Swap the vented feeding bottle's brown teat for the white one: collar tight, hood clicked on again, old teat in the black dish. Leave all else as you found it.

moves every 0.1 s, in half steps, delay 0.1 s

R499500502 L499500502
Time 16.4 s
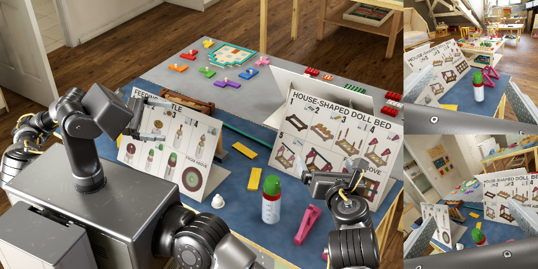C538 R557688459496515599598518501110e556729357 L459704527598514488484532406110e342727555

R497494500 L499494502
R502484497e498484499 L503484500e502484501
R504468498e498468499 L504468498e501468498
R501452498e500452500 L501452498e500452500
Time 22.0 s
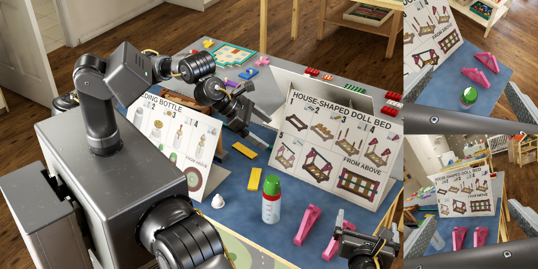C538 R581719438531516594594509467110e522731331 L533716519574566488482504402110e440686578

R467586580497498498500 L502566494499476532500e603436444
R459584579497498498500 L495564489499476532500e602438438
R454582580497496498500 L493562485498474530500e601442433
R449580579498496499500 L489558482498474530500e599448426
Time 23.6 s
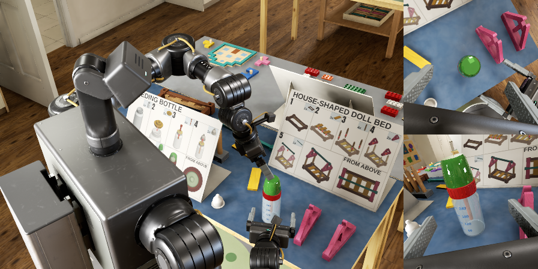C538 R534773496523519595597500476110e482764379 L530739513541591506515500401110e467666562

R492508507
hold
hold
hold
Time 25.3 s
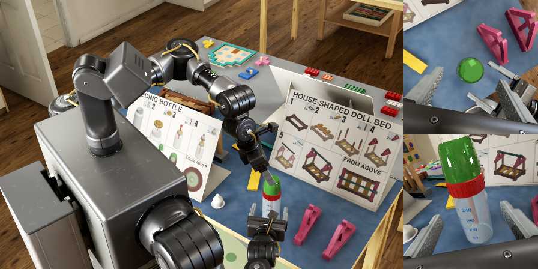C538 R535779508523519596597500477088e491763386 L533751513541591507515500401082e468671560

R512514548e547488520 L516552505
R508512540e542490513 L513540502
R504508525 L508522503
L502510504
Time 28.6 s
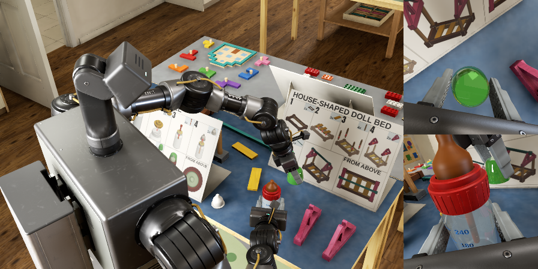C538 R537782519523519595597500477059e501761396 L562782542540592501504499400055e476691548

L500572503
L497554500
L497538500
L497522500
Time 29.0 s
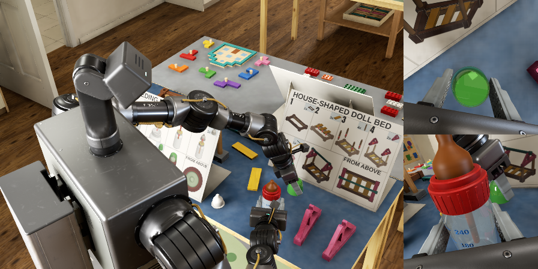C538 R537782519523519595597500477059e501761396 L563795543541591501504500400055e478702538

hold
hold
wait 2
L496504499498500499521
hold
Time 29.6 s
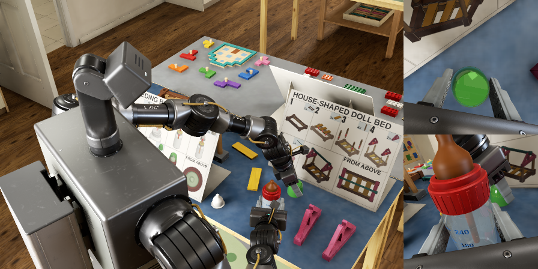C538 R537782519523519595597500477059e501761396 L563796543541591502504500400055e479704536

hold
hold
hold
hold
hold
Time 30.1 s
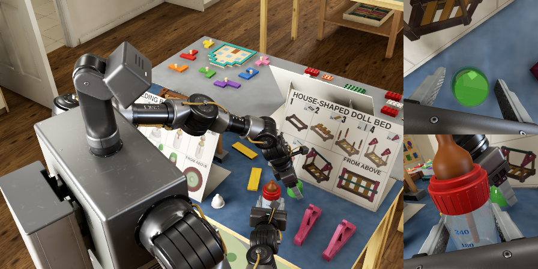C538 R537782519523519595597500477059e501761396 L563797542541591501504499400076e478704536

hold
L496490502
L493468502
L490438503500504503500
L486410502500508507500
L485396497501514513500
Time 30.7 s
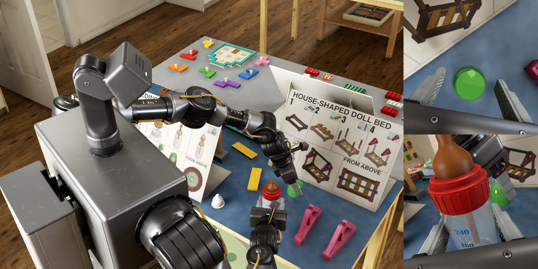C538 R537782519523519595597500477059e501761396 L562790542541591501503500400076e477699543

L480390490500520517500
L472396474500524520500
L459402461502524521500
L447416447502524521500
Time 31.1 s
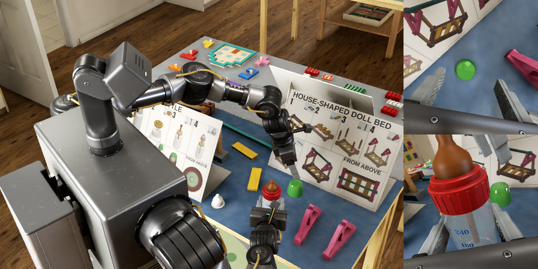C538 R537782519523519596597500477059e501761396 L559769540532595497491500400076e477682549

L440426436503524522500e524424470
L431442428503524522500e524432463
L427462420503524522500
L429498424506524522500
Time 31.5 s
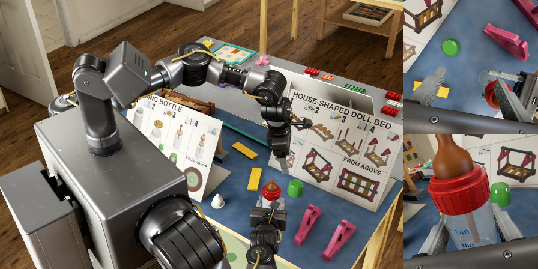C538 R537782519523519595597500477059e501761396 L548753527518598496475500403076e477667550

L440540436506524522500
L459572461506522519500
L479584482504518515500
L491576499503510510500
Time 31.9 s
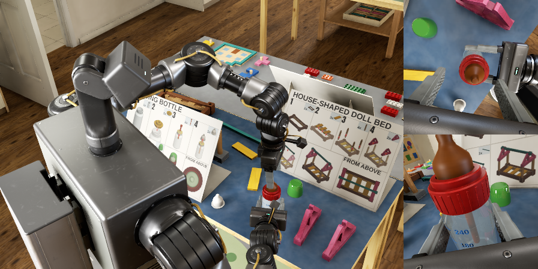C538 R537782519523519595597500477059e501761396 L537758514504600498460500408076e481667545

L496564502
L496542502
L499520502
hold
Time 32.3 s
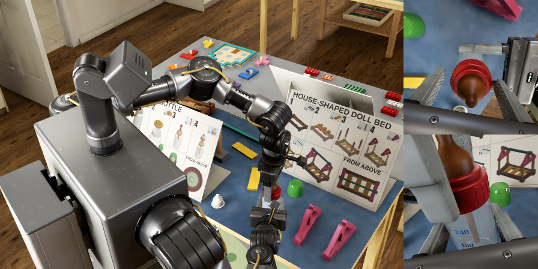C538 R537782519523519595597500477059e501761396 L536770514499600500456499410076e483675540

L499502502
hold
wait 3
L496502502
hold
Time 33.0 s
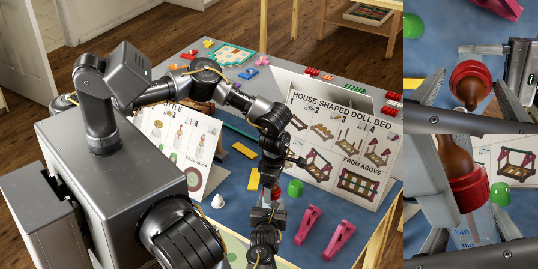C538 R537782519523519595597500477059e501761396 L536771514499600500456499410076e483676540

hold
hold
L498502503500500500469
hold
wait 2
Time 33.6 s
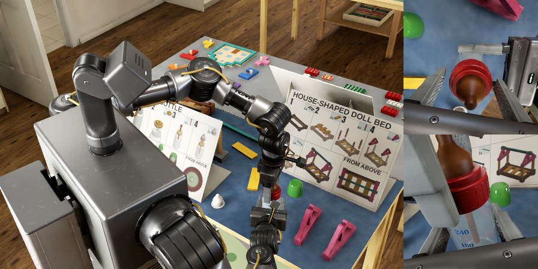C538 R537782519523519595597500477059e501761396 L535770514499600500456500410068e483676540

hold
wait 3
L499504502500488500500
L499502502500472500500
L499502502500450500500
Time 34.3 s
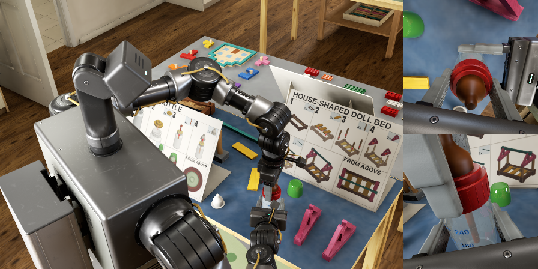C538 R537782519523519596597500477059e501761396 L535770514499600500458500409056e483676540

L499502502498434499500
L499502502500412497500e513506475
L498502503501398498500e517496470
L498502503500390500500e518494469
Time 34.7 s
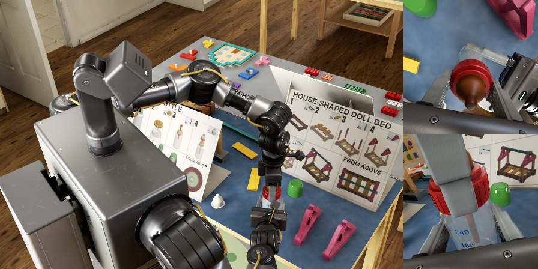C538 R537782519523519596597500477059e501761396 L536770514500600499500499400056e482678541

L499502502500390500500e515498469
L498502503501390498500e517496470
L498502503501390498500
L498502503501388498500e517500470
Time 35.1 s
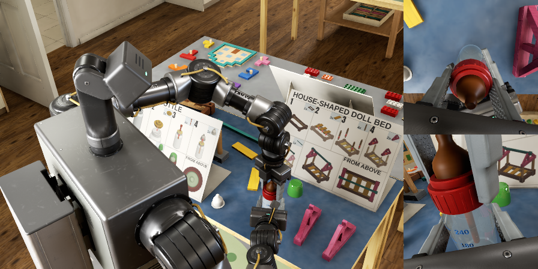C538 R537782519523519596597500477059e501761396 L536770514500600499569500428056e483677541

L499502504500388500500e515500469
L498504503500388500500e518496469
L498504503501388498500e518492469
L498502503501390498500e517496470
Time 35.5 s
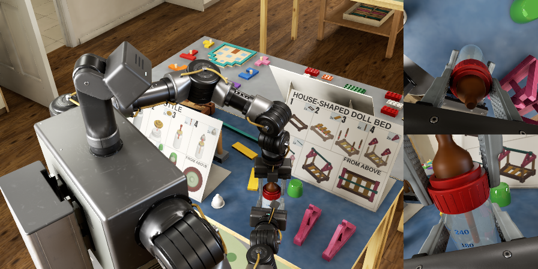C538 R537782519523519596597500477059e501761396 L536770514500600499600500497056e482678541

L498504503500390500500e519498467
L498504503500388500500e519498467
L498504503500388500500
L498504503502390501500e519500464
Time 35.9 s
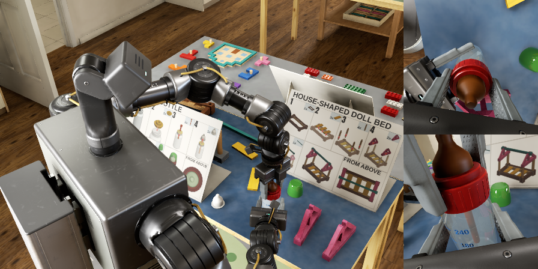C538 R537782519523519596597499477059e501761396 L536770514500600499573500568056e482677541

L496504505500388500500e519492467
L496504502500390500500
L496504502500390500500e514510471
L496504502500390500500
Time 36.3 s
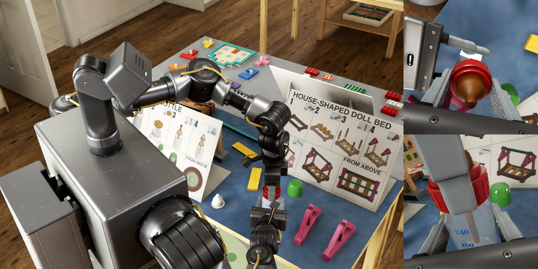C538 R537782519523519596597500477059e501761396 L536770514501600500505500600056e482677542

L496504502500396500500
L496504502500430500500
hold
hold
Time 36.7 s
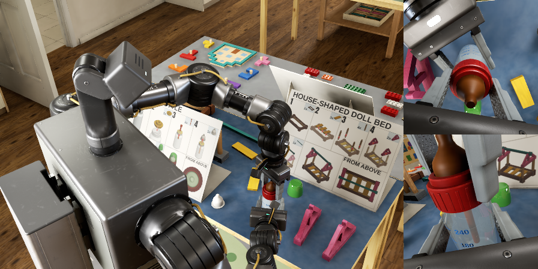C538 R537782519523519596597500477059e501761396 L536770514501600500442500582056e481681542

hold
L496504502500500503514
L496504502500500503513
hold
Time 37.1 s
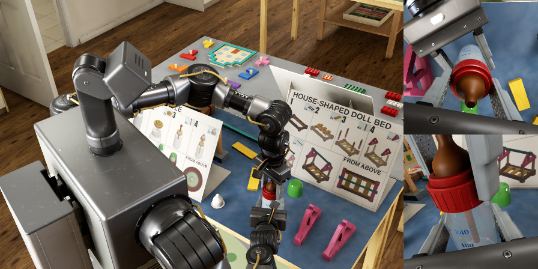C538 R537782519523519596597500477059e501761396 L536770514500600500440500580056e482681542

hold
hold
hold
L499502502500516500500e518482469
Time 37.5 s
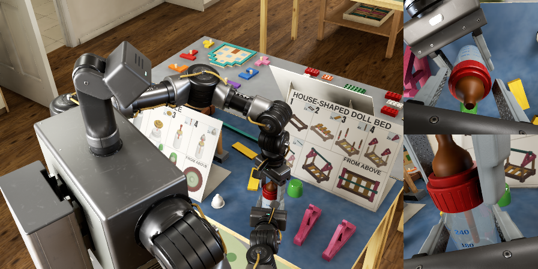C538 R537782519523519595597500477059e501761396 L535770514500600500440500580069e482682541

L499502502500542500500e523470465
L499502502500570500500
L499502502500592500500
L498504503500604500500e520472465
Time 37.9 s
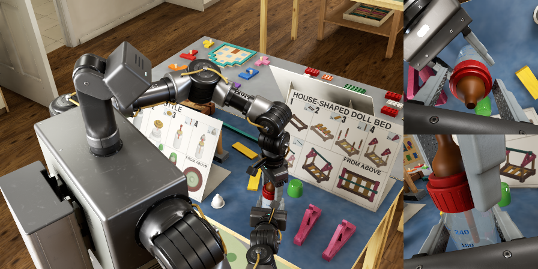C538 R537782519523519595597500477059e501761396 L535770514500600501470499596069e483677541

L499502504500608500500
L499502502500608500500
L499502502500610500500
L498502503500610500500
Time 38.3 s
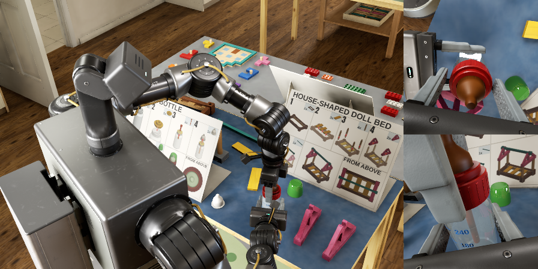C538 R537782519523519595597500477059e501761396 L536770514501600500544500590069e484672540

L498502503500610500500
L499502502502608501500
L499502502502608501500e520492463
L499502502500610500500
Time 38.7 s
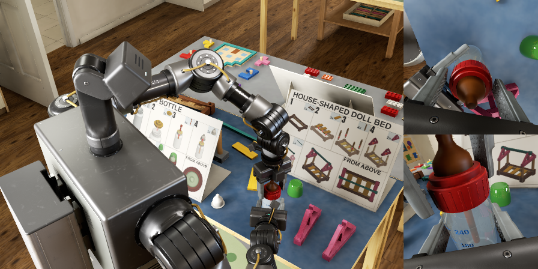C538 R537782519523519595597500477059e501761396 L536770514500600500594499535069e485667538

L498504503500610500500e514500471
L498502503500608500500e514502471
L499502502500610500500e513508472
L498502503500608500500e514504468
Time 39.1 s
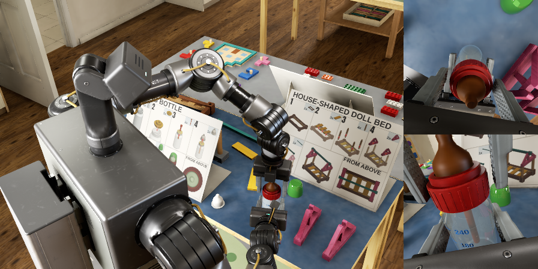C538 R537782519523519595597500477059e501761396 L536770514500600499592499460069e485667538

L498504503502608501500e517506470
L498502503502608501500
L498504503500610500500e515502469
L498502503500610500500e513506472
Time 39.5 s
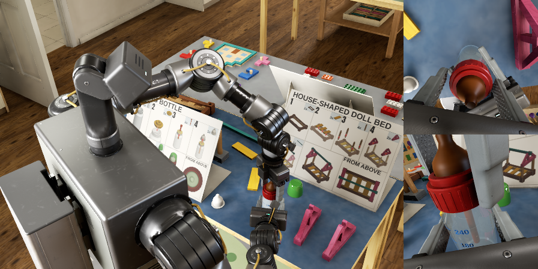C538 R537782519523519595597500477059e501761396 L535770514500600500539500408069e485666537

L498502503500610500500e512510474
L498504503500608500500e515502469
Re509498481 L499502502500608500500e516500467
L499504502500586500500
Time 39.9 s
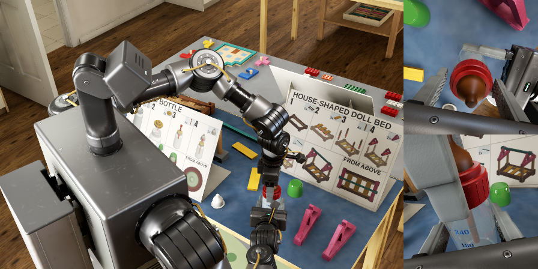C538 R537782519523519595597500477059e501761396 L536770514500600499465500406069e485667538

L496504502502546501500
L499500504500514500500e513506472
hold
hold
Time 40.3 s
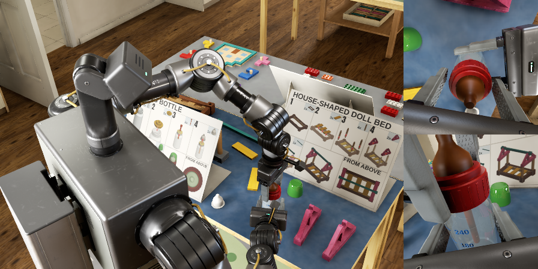C538 R537782519523519595597500477059e501761396 L536770514500600500438500421069e485666537

L499502502
hold
hold
hold
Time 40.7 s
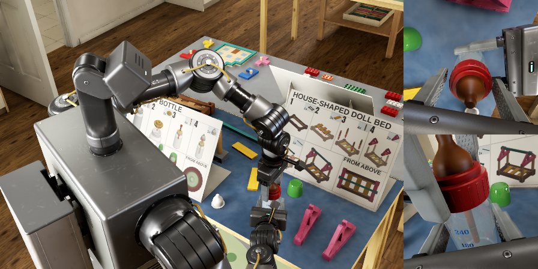C538 R537782519523519595597500477059e501761396 L536770514500600500438500421069e485667538

L499502502
hold
hold
hold
L498502503500500500476
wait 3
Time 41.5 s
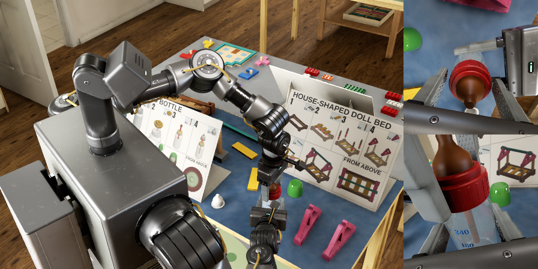C538 R537782519523519595597500477059e501761396 L536770514500600500438500421064e485667537

hold
hold
L499504502500496500500
L499504502500472500500
L499502502500444500500
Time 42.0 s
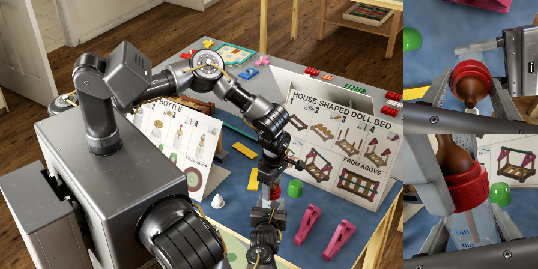C538 R537782519523519595597500477059e501761396 L536770514500600500439500421057e485667537

L499502502498418499500
L499502502498402499500
L497502500498394499500
L497502500498390499500
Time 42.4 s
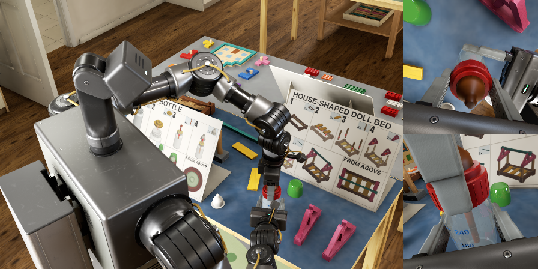C538 R537782519523519595597500477059e501761396 L536770514500600500486500401057e484671539

L497502500498390499500
L499502502498390499500e513518475
L499502502498390499500e516504472
L499504502498392499500e516502472
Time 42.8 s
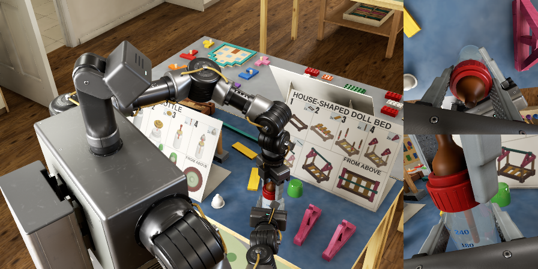C538 R537782519523519596597500477059e501761396 L536770514500600500559500419057e483677541

L499502502498390499500e518502471
L499504502498392499500e516500472
L499504502498390499500e520500470
L499502502501390498500e515498469
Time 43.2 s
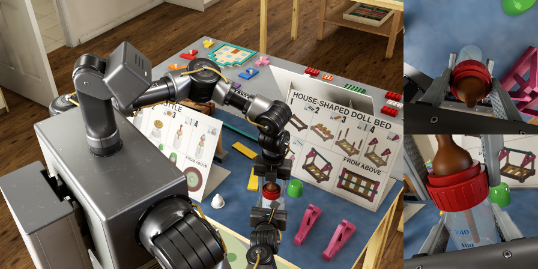C538 R537782519523519595597500477059e501761396 L536769514500600500598500482057e483677541

L499504502501392498500e515500469
L499504502501392498500e515504469
L499504502498392499500e517500470
L499504502500392497500e520496470
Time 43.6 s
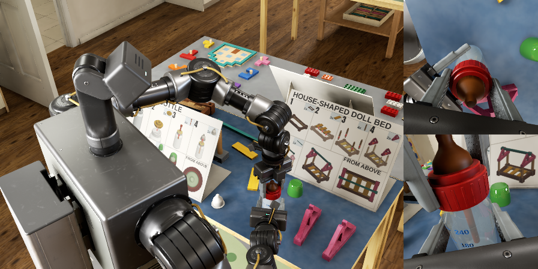C538 R537782519523519596597500477059e501761396 L536769514500600500584500555057e483677541

L499504502501390498500e516496467
L499504502501390498500e519498467
L500504503500390500500e518500466
L499504504500390500500e518500466
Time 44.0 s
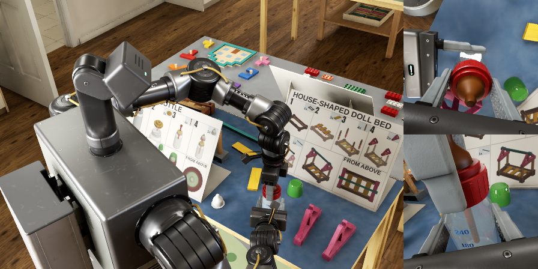C538 R537782519523518596597500477059e501761395 L536769513500600500523500597057e483676541

L498504503501390498500
L498504503501398498500
L498504503500434500500
L498504503500472500500
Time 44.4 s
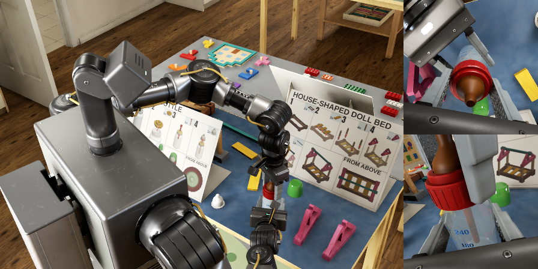C538 R537782519523519596597500477059e501761396 L536769513500600500451500587057e482679541

hold
hold
L499504502502500501514
L499504502500500500512
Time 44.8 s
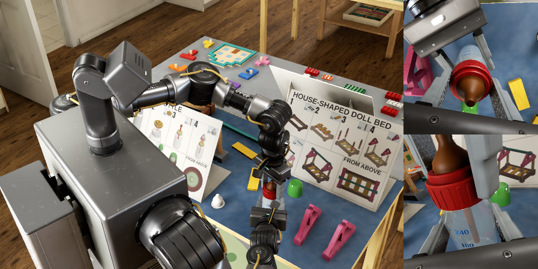C538 R537782519523519596597500477059e501761396 L536769514500600500440500580057e482680542

hold
hold
L498502503500506500500
L498502503502528501500
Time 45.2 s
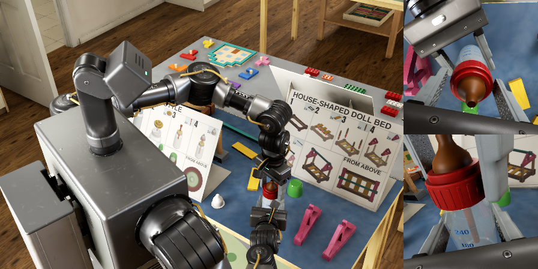C538 R537782519523519595597500477059e501761396 L536769513500600500440500580069e482680542

L498502503502556501500e522480464
L499502502500584500500
L498502503500602500500
L498502503500610500500e522468464
